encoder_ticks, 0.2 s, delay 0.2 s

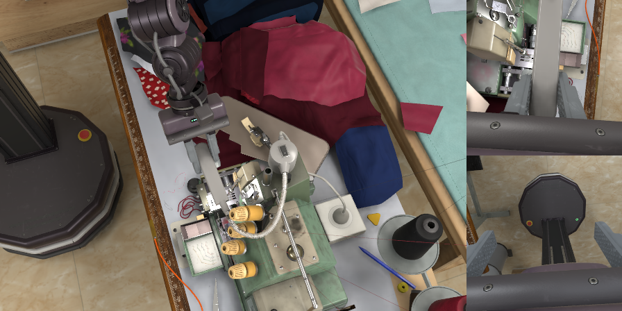R joints 161 10 -107 110 -55 64 -160, 305 38 421, 0 0 -100, 0 -100 0, 110. L joints 0 127 -34 112 -17 7 121, 468 508 191, 53 3 -85, 5 -100 0, 26. Torso joints 695. Camera 836 444 1006, -41 13 -90, 31 95 0
3883,2165,830,3295,1422,2778,226,110,2044,3488,1667,3327,1859,2131,3424,26,695

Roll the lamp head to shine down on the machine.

3883,2166,831,3297,1422,2778,226,110,2048,3490,1664,3329,1859,2132,3425,80,695
